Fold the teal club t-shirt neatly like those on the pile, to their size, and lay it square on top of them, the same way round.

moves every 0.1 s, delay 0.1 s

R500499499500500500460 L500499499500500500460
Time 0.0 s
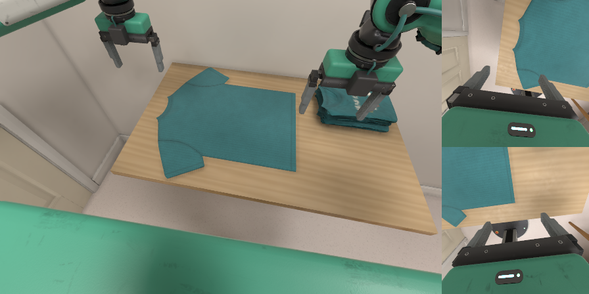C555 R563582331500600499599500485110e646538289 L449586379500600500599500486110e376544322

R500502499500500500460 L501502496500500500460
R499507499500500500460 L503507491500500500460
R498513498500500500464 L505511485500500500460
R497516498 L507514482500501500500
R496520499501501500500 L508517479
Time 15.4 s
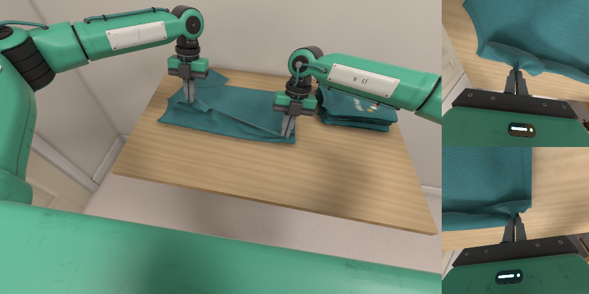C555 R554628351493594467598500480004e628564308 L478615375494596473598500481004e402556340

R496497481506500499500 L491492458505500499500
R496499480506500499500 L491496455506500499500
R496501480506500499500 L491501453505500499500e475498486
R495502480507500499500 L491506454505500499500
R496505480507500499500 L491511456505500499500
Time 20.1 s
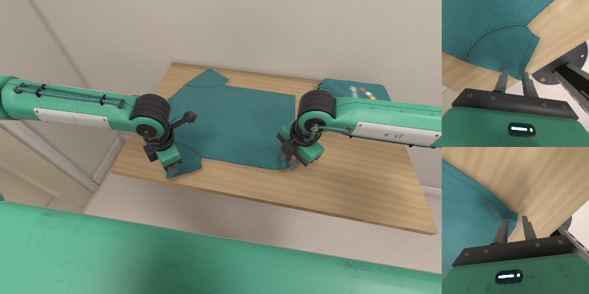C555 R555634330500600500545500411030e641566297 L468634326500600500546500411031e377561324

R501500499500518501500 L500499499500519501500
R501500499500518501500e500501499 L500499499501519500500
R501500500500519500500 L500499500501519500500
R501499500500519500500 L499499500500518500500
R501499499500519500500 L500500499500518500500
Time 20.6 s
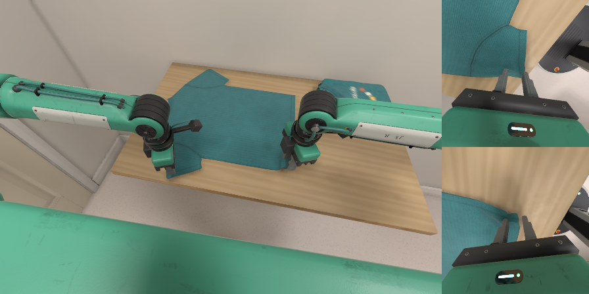C555 R555634330500600500511500401030e641568296 L468634327500600500511500401031e377560324

R501499499500518500500 L500500499500518500500
R501499499500518500500 L500499499500519500500e503494502
R501500500500517500500 L500499499500518500500
R500500500500511500500 L500499499500511500500
R500499499
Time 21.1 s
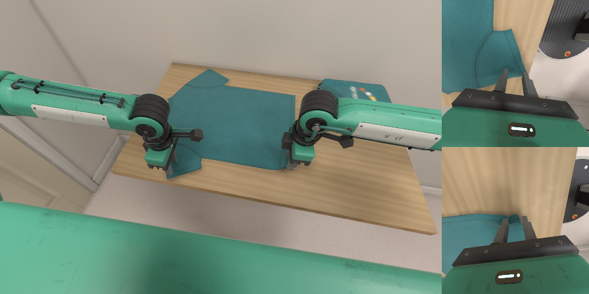C555 R555634331500600500481500402030e641569295 L468634327500600500481500402031e377558324

hold
hold
R500502503 L499503499
R500504505 L497507498
R502506503 L497507498
R505507500 L498506499
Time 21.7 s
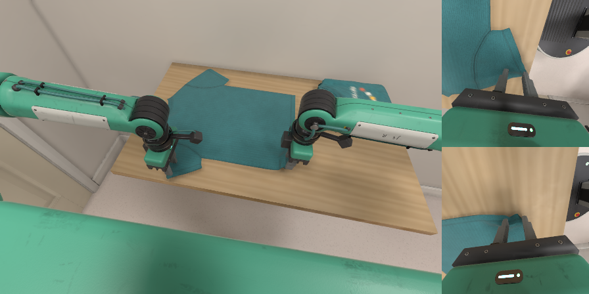C555 R556635332500600500481500402030e641570296 L467636326500600500481500402031e376559323

R507507498 L499505499
R507507498 L500505499
R504506499 L500505499
R501504500 L500505499
hold
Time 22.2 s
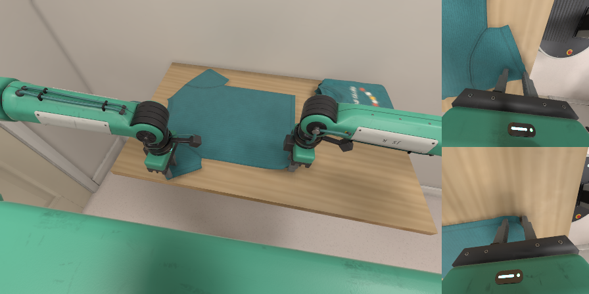C555 R558639332500600500481500402030e642571294 L466640326500600500481500402031e376561323

R500502499 L500501500
hold
hold
R500501499500500500497 L500501499500500501497
L500501499500500501508
R500502499500500500497 L500501500501500500497
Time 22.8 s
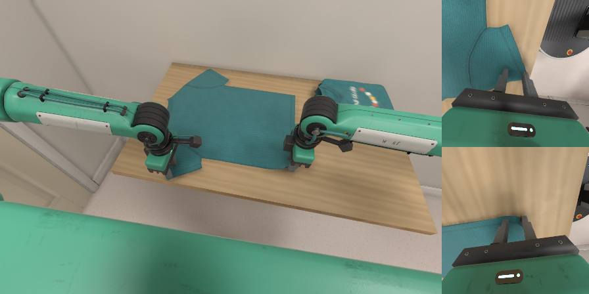C555 R558639332500600500481500402027e642571294 L466640327500600500481500402028e377561324

hold
R500501498499500500497 L499501499500500500497
hold
R500501499500500500497 L500501499500500500497
hold
